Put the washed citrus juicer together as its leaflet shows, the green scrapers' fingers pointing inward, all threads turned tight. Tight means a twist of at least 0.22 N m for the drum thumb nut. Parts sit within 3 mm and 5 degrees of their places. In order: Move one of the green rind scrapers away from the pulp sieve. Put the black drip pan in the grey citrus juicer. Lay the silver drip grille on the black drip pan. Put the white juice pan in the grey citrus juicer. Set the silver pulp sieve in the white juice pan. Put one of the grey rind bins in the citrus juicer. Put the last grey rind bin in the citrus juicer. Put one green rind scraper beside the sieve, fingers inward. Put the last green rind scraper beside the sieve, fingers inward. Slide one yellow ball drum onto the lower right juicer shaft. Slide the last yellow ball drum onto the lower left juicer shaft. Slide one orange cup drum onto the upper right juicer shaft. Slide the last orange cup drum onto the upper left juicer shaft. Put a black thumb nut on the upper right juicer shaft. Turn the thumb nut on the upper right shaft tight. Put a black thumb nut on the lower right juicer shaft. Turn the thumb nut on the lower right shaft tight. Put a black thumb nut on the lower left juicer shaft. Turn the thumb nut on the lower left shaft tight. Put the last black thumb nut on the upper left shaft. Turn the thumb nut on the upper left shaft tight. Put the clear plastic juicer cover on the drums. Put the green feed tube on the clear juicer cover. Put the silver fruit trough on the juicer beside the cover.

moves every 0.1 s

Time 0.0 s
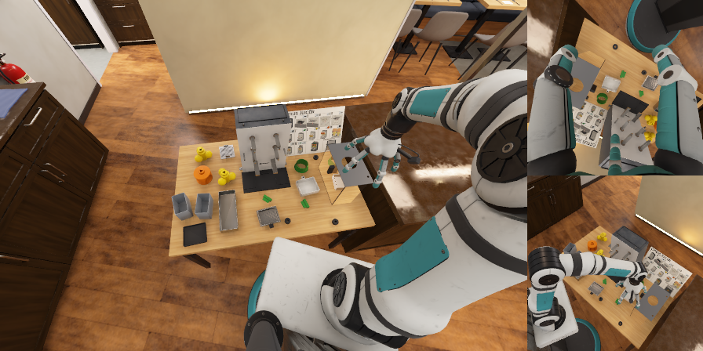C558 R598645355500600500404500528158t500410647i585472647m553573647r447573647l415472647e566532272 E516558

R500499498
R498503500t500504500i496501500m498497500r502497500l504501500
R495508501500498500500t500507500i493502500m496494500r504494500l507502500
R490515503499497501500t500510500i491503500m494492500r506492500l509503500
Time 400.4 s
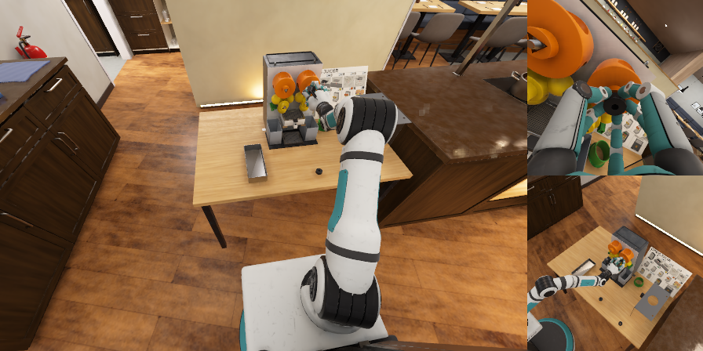C551 R564625483484500599596523515026t500478646i521492646m514515646r491518646l479495646e559567339 E491552

Ri468513477l535502477
R497498498499500504500m476477477r512468478
R497498498498500515500
R497498498497500524500i469514476r511468477l535501476
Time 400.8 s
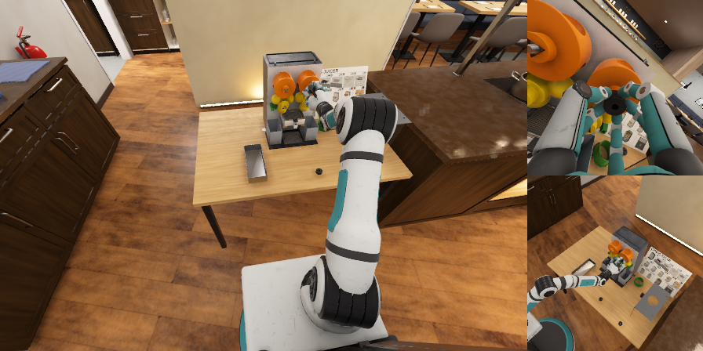C551 R564625483485500599594532514026t500478646i521492646m514515646r491518646l479495646e559567339 E491552

R497498498497499517500
R497497498499499507500
Ri469515476m474478477r509467477l535500477
hold
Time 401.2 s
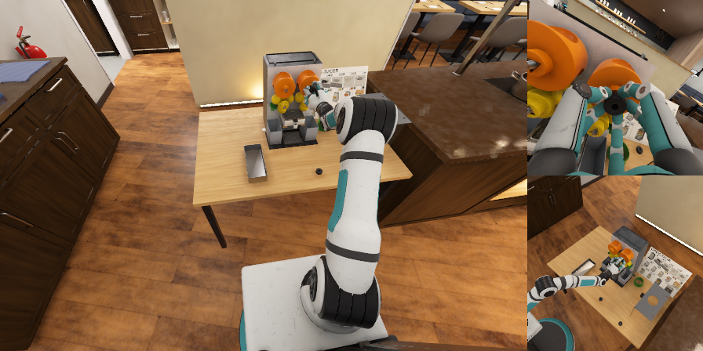C551 R564626483484500599588545514027t500478646i521492646m515515646r492519646l479495646e559567339 E491552

Rt500517491i477511485m481483485r507474485l527501485
Rt500505498i493504497m494495497r502492497l508500497
Rt500499500i500500501m500500501r500501500l499500500
R498497498i500500499m500501500r499500500
Ri500500499r499499499
Rt500499500i501500499r499498499l500499499
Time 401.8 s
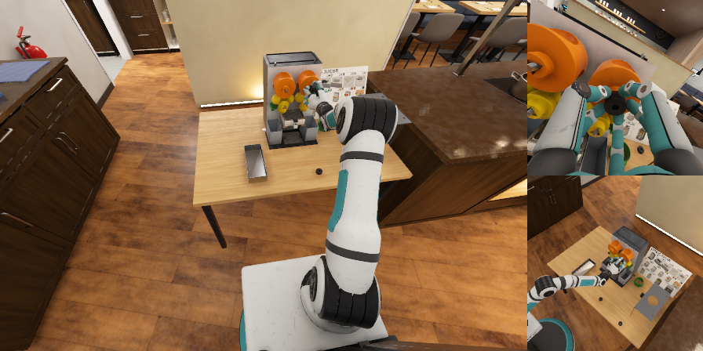C551 R564625483484500599587546514032t500476646i522491646m517517647r491522647l477496647e559567339 E491552

Rt500496500i503499500m501501499r498500499l498498500
Rt500492500i507498500m504507499r492504499l493495500
Rt500490500i509498500m505512499r489507499l490494500
Rt500494500r488507499l492496500
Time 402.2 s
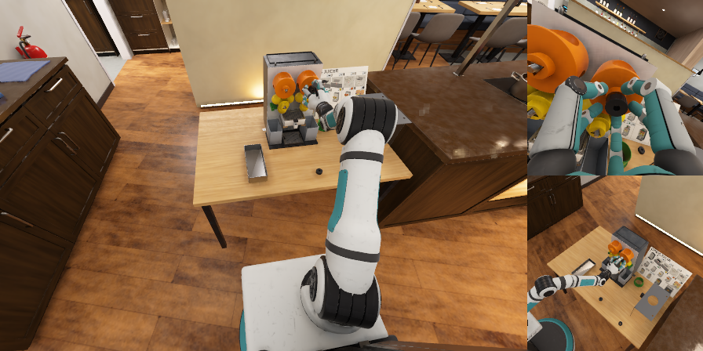C551 R563625483484500599587547514048t500468646i529490646m520525646r483526646l470491646e559567339 E491552

Rm501506500r494503500l496498500
Rr498500501
Rm499499500r501499501
R500499499m499499501
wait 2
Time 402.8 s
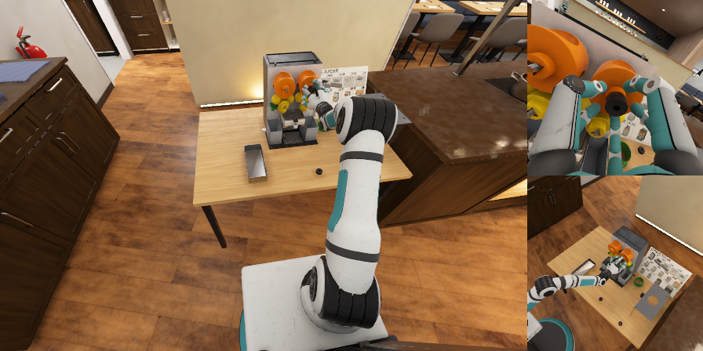C551 R563625483484500599587547514052t500467646i532489646m520527647r480528646l468490646e559567339 E491552

R501499495
R503499490500500499500
R505499483499501498500
R505500477499501497500
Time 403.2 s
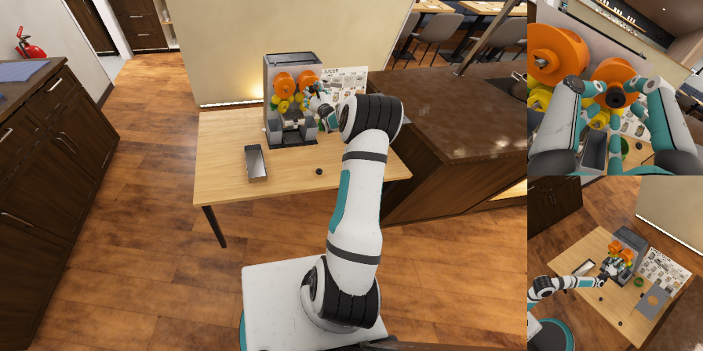C551 R565625478485501599588545513052t500467646i532489646m520527647r480528646l468490646e559564336 E491552

R505501473497501493500
R505503471495501488500
R504506472493501483500
R502511475490501480500
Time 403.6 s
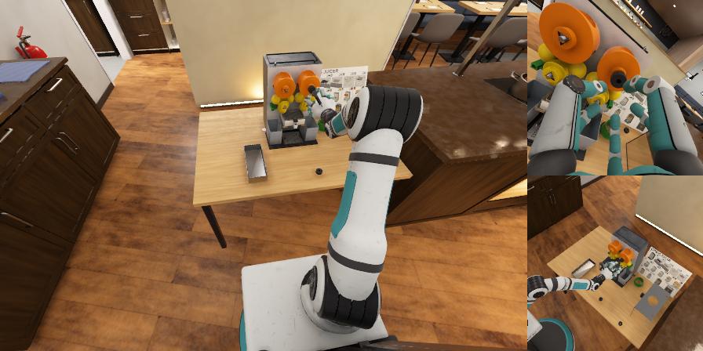C551 R567628466488513598596526508052t500467646i532489646m520527647r480528646l468490646e559555329 E491552

R501514478488501477500
R501517480487500475500
R501520482486499475500
R501523482485498476500
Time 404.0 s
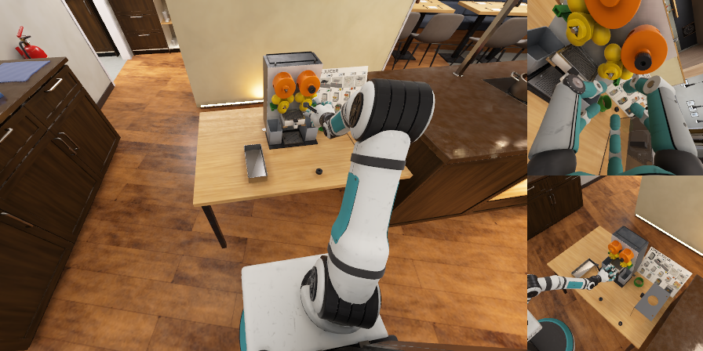C551 R567636458495532595600494507052t500467646i532489646m520527647r480528646l468490646e556550323 E491552

R501524482484497477500
R501525482483496477500
R501525483483494478500
R502525483483492479500
